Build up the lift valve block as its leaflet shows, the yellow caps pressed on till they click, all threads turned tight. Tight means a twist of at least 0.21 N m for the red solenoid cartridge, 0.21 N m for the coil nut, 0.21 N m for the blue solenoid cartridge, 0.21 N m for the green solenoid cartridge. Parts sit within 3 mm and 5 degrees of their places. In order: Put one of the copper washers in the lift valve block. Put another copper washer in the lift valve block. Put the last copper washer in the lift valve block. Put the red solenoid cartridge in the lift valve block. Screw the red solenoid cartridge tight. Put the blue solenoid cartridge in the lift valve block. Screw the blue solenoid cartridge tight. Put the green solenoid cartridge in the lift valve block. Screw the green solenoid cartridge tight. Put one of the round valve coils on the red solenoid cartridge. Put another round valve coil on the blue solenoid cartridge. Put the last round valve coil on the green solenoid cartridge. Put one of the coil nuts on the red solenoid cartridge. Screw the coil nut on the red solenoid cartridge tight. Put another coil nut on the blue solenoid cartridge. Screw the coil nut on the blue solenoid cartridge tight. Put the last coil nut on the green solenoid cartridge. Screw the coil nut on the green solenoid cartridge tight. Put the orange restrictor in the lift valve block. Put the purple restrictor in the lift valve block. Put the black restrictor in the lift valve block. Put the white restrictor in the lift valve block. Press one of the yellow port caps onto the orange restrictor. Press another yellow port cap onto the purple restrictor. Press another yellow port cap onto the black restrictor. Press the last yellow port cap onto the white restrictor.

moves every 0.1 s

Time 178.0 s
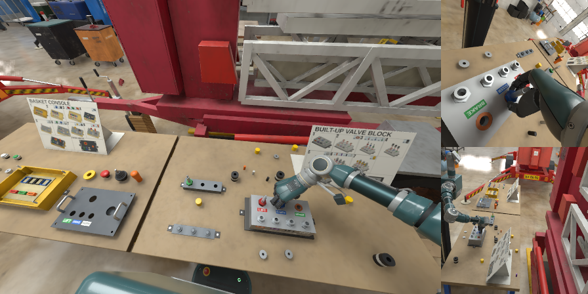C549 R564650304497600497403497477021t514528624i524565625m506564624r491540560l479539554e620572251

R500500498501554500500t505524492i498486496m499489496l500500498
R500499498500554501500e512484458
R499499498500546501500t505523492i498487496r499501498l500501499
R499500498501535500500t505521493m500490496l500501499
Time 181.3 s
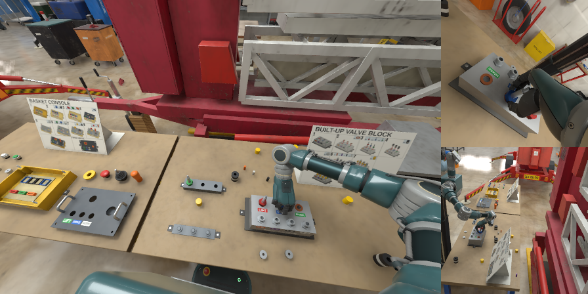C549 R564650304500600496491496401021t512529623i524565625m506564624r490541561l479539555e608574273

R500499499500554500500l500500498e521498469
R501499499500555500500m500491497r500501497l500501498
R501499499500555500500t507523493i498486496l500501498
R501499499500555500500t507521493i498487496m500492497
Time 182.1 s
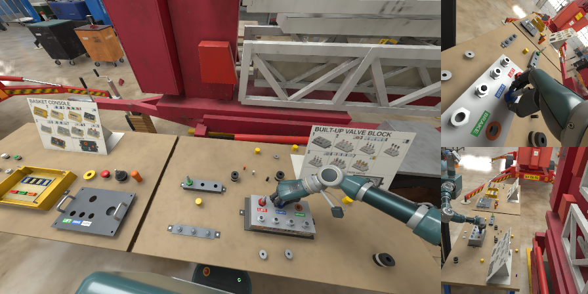C549 R564651304497600499401497512021t514528624i524565626m506564624r490542556l478541551e623569240

R499499497500542501500m500496499
R499500497500532501500t505514496
R499500497500528500500t505513496
R498499497500523500500t504510498i498492498m500497499
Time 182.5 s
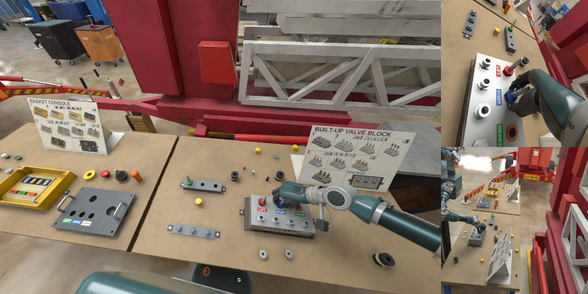C549 R565651304497600500421497561022t515529624i525566626m506564625r490543556l478542551e625565231

R498499498500505500500t501503499i499497499m500499499
R498500498500485500500t500499500i500501500m500501500e500498508
R498500498500476500500i500501500m500501500
R498500499500472500500t500498500i500501500m500502500
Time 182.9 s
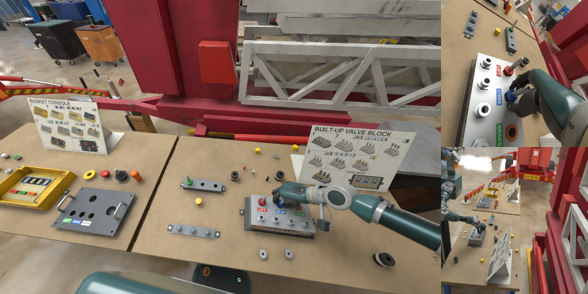C549 R565651304497600500415497552025t514527624i525568626m506565625r490543556l478542551e625565233

R497500499500463499500t500498500i500502500m500503500e495515519
R497499499501453500500t500494500i500505499m500506500r500499501l500499501
R498499499500447500500i500505499m501507500r500499502
R499499501500446500500i499503500m501504501r500498506l500499504
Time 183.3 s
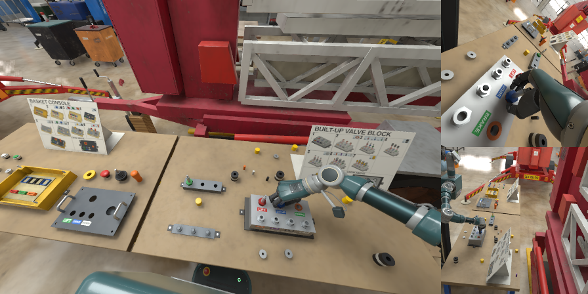C548 R564650304496600498401496490035t514522624i525572625m506572625r490542557l478541551e622571245

R498500501500446499500r500499504e483509545
R498500500501446499500l501499506
R499499499501446499500r500500502
R499499499500446498500l501499504e479496541
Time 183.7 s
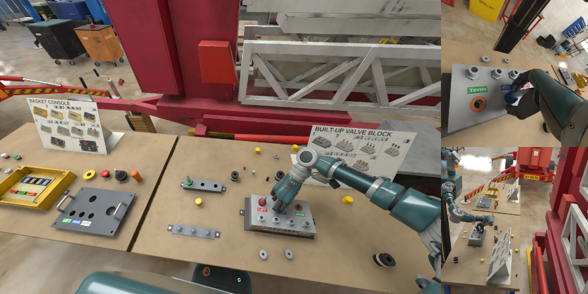C549 R564650304497600497438495421038t514521624i524573626m507573626r490541562l479539558e614575262

R499500499500446498500r500500502
R499500500501445498500t501501501i500497500m500497500r500500504
R499500499501445499500t501507501i500494500m500494500e483495525
R499499499501451499500t501504501i500494500m500494500e486489522
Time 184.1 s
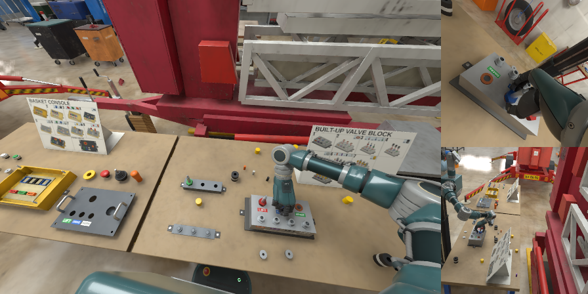C549 R564650303500600496514496401033t515523625i524570626m507570626r490541566l479539560e606573275

R499499500500486498500t500506500i500494500m500494500e495487511
R500500500500528499500t500504499i500498499m500498499
R501500500500550499500t501512497i499495499m499496498r500500498l500500499e514501482
R501500500500554500500t503521493i499490497m499492496r500500497l500500497
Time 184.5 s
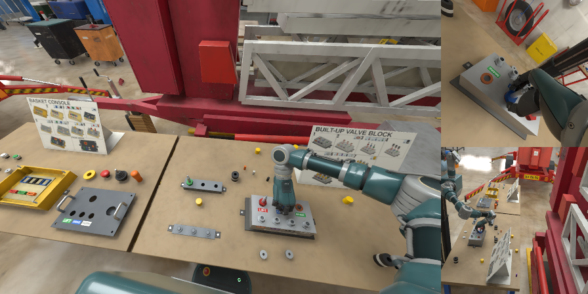C549 R564650303500600496495496400024t514526625i523566625m506565625r490541566l479539559e608571275

R500500500500554500500t505528490i498488496m499489495r500500497l501500497
R501499499500555500500i498487495r500500497l501501497
R501499498500555500500t506527490i498486495m500490496r500500497l501501497
R500499498500555500500r500500497
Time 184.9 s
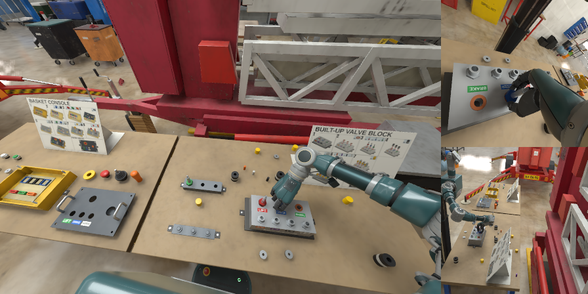C549 R564651304498600496425496434020t513529624i523565625m506563624r490541562l479540555e616572260

R500499498500555500500t507526491i498486496r500500497l500500498
R500499498500555500500t507524492i498487496m500491497r500500497l500500498e518489453
R500499497500555500500t507523492l500500498
R500499497500553500500t506521493i498488496m500492497r500501498l500501498
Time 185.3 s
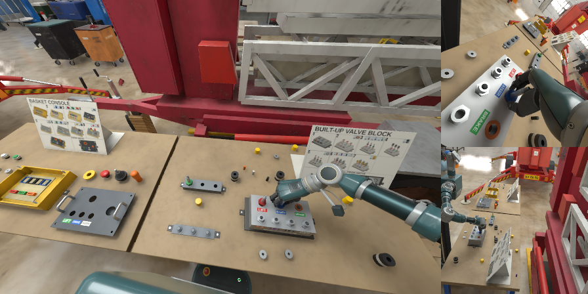C549 R564651304497600498400497508021t513529624i524565625m506563624r490540558l479540553e623568242

R499499497501544500500t506519494i498489497m500493498
R499499497501534500500t506518495l500501499
R498499497500528500500t506517495m500494498r499501499l500501499
R497499498500525501500t504514496i499490497m500494498
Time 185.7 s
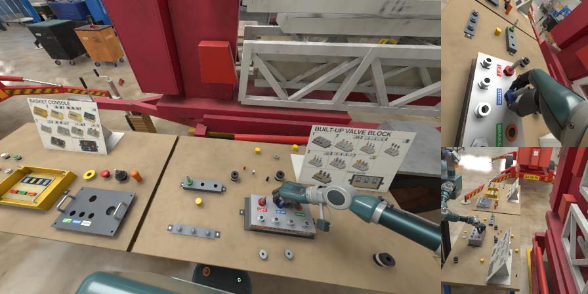C549 R565651304497600500419498559021t515529624i524566625m506563624r490542557l478541551e625565232

R497499498500509501500t501506498i500496499m500498499r500501500
R497499498500489500500t499500500i500501500m500501500r501499501l500499501
R497499498500477499500t500499500m500501500
R497499499501473500500t500498500i500501500m500502500
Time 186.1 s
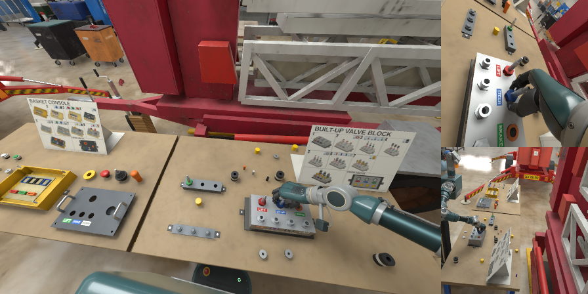C549 R564651304497600500416498553024t514527624i524568626m506565625r491541557l478541552e625565233

R498500499500465500500t500498500i500502500m500502500
R498500499500455500500t500496500i500504500m500504500
R498499500500448500500t500494500i500506500m501507500r499500503l500500502
R498499500500446500500t501495500i500503500m501507500r499499504l501499505
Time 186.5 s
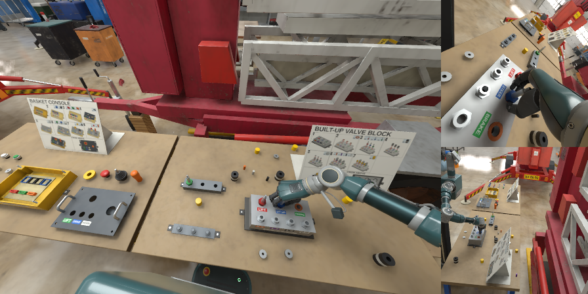C549 R564651304496600498400496494033t514523624i524572626m506570625r491541558l478541552e622570244

R498499500500446500500m500503500
R498499500501446499500r500500502l500500502
R499500499501446499500r500500502l500500502e479504543
R499500499500446498500r500500502
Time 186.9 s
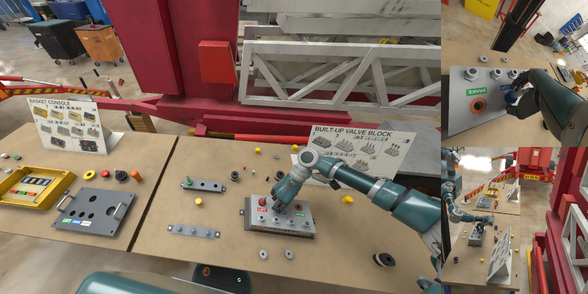C549 R564651304497600496435495424038t515520624i524573626m506573625r490540562l478540557e614575262

R499499499500446498500r500500502e479495538
R499500499501445498500t500501500i500498500r500500503l501499502
R499500499501445499500t500505500i500494500m500494500
R499500498501447499500m500491500e485494521
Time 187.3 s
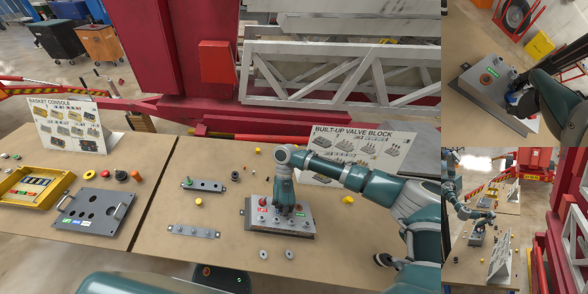C549 R564650303500600496510496401035t515522624i524571626m506572625r490540566l479539559e606573275

R499499499501462499500t500504500i500494500m500496500
R499499500500483499500t500504500i500496500m500496500
Rt500505499i499497499m500499499
Rt501515496i499492498m500494498r500501498l500501498
